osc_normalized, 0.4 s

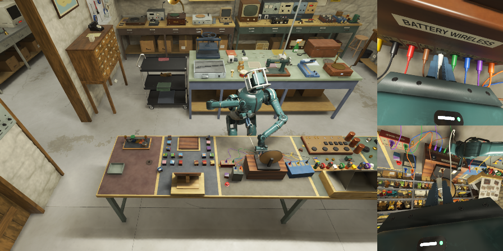R 412 -222 1197, 58 14 -80, -28 96 -3, 11. L 584 -97 854, 63 -17 -76, -27 -96 -1, 11. Base. Camera 1552 -1057 2500, -69 16 -71, 25 97 -2

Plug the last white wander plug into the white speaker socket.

[0.000, 0.000, 0.000, 0.000, 0.000, 0.000, 1.00, 0.098, -0.028, 0.003, 0.000, 0.000, 0.000, 0.99, -0.002, 0.001, 0.000]
